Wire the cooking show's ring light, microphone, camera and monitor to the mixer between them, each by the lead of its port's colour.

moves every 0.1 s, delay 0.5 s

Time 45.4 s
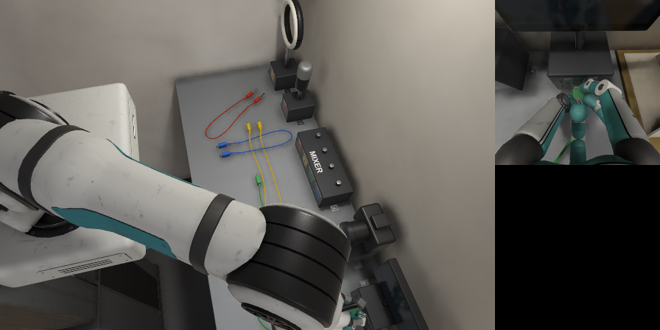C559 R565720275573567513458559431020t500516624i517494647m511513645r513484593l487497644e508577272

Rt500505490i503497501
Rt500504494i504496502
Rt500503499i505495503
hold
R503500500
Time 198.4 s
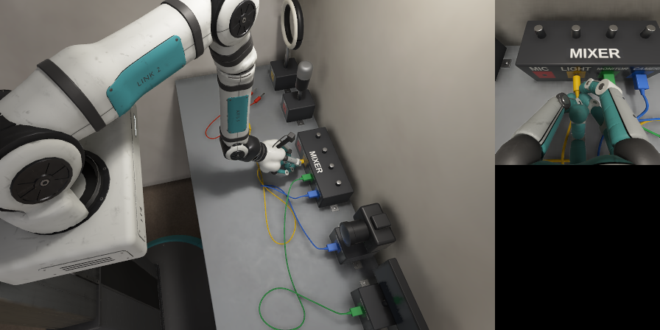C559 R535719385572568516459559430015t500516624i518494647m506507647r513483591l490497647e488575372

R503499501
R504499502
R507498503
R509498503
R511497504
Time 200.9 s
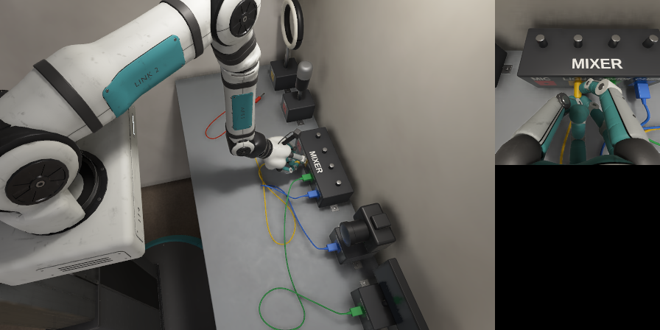C559 R539718386571569516459558430019t500517624i518494647m501515648r513483591l487504648e489573370

R522494506l508496496
Rt500502498l512494493
Rl517491490
Rl524491487
Rl523491489
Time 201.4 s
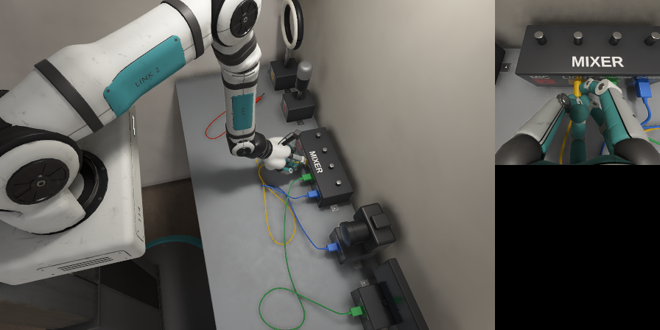C559 R538719386570570516458558430017t500517623i518494647m503511648r513483591l490500647e489574370

R518495507l521490492
R512497505
R504499503
R497501501
R494501500l506501497
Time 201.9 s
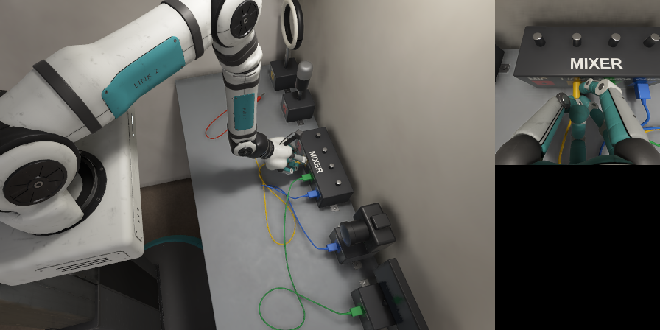C559 R539719386569570516458557429017t500517623i518494647m501511647r513483590l487501646e490573369

R496500500m495482488l507507496
R498499500m495483488l506514496
Rm495482488l507519494
Rl508520492
Rm495481486l510520489
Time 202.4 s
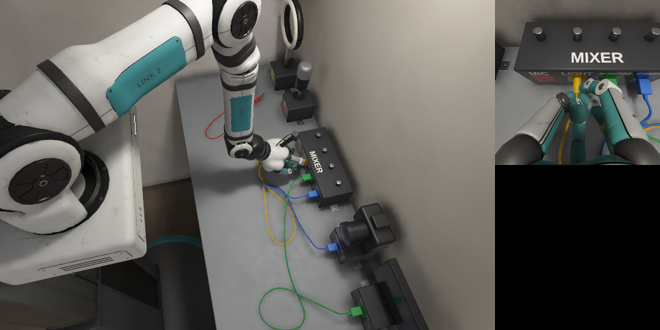C559 R537720386571569516459558430014t500516624i518494647m507503645r513483591l493492646e489575371

hold
hold
hold
Ri503500499m506509501l490497501
Rt500503496
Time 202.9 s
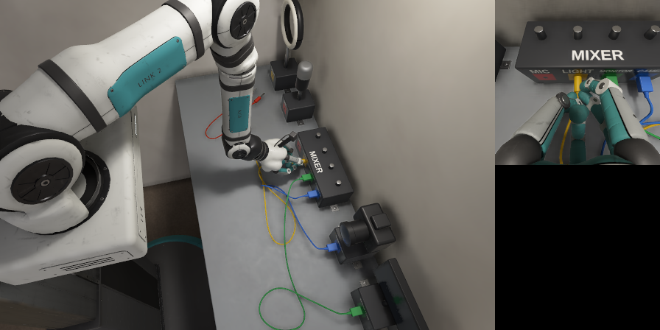C559 R536720386571568516459559431016t500516624i519493647m510502646r513483590l493498647e488576372

Rm506509501l490496501
Rm503509501l492496501
Rt500502497m497505500l498498500
Rt500502498m494502500l501499500
hold
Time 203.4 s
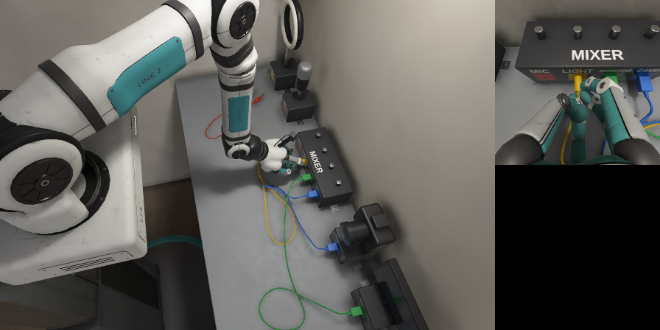C559 R536720386572568516459559431018t500517624i522492647m513503645r513483591l491500646e488576372

Rm496500500
Rt500502498
hold
Rm499500500
hold
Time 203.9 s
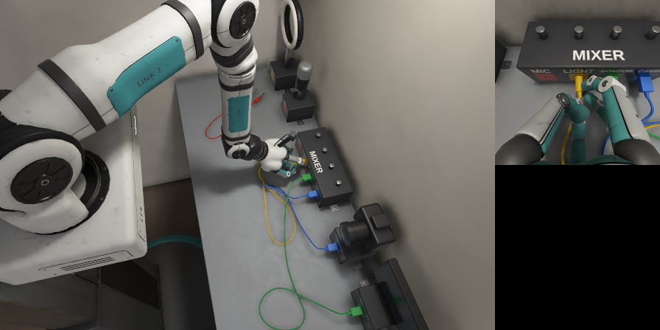C559 R536720386572568516460559430022t500517623i523492647m513513647r513483591l483495647e488576372

R498498498t500503497
R493491497500499500500
R486483498500497500500
R477478506500494500500
R471479517500491500500
R471486530500488499500
R473494540500487499500
R475499544501487500500
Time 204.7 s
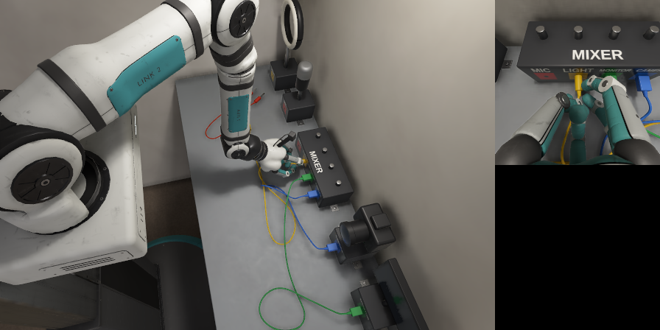C559 R535719386571568517460559430020t500516625i523492647m510513647r513483591l484495647e488574372

R475499545501487500500
R475500544500487500500
R474500544500487500500
R475502544501487500500
R475504544501487500500
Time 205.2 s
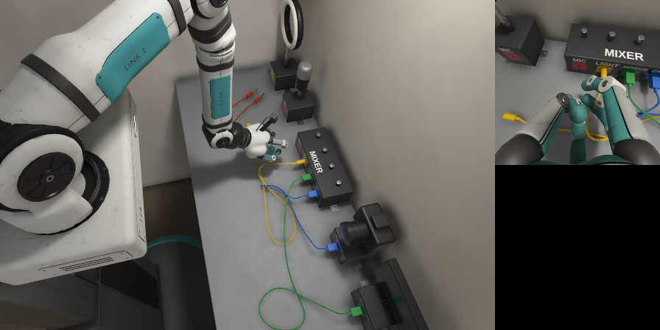C559 R521711398568568529473559424020t500516625i523492647m510513647r513483591l484495647e478567379

R476505543501487500500
R476504541501487500500
R480504534500489500500
R485503525500492500500
R492501513
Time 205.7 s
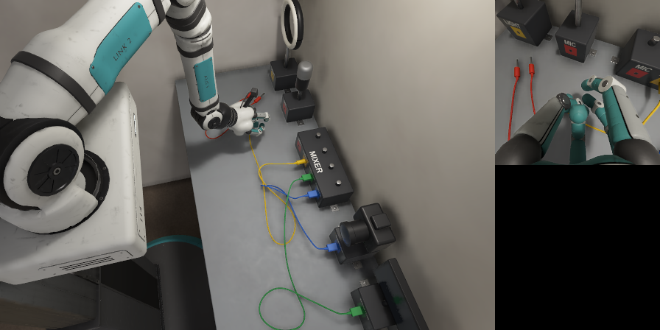C559 R508712424559567544492560420020t500516624i523492647m510513647r513483591l484495647e466568386

hold
hold
hold
hold
R499499499
